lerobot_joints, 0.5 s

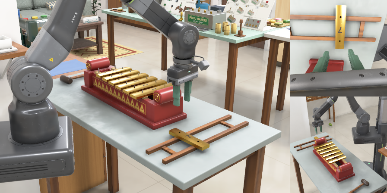R joints -13 39 90 0 51 67, 543 48 930, 0 1 -100, -81 -59 0, 47. Torso joints 476. Base. Camera 187 -1141 1441, 18 91 -37, 98 -19 -1
{"j1.pos": -13.2, "j2.pos": 39.3, "j3.pos": 90.1, "j4.pos": 0.5, "j5.pos": 50.7, "j6.pos": 67.1, "grip.pos": 42, "t1.pos": 476.3, "forward.pos": 0.0, "left.pos": 0.0, "turn_left.pos": 0.0}

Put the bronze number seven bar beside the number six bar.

{"j1.pos": -8.7, "j2.pos": 49.3, "j3.pos": 90.0, "j4.pos": -0.1, "j5.pos": 40.4, "j6.pos": 69.7, "grip.pos": 42, "t1.pos": 476.4, "forward.pos": -0.2, "left.pos": 0.1, "turn_left.pos": 0.0}
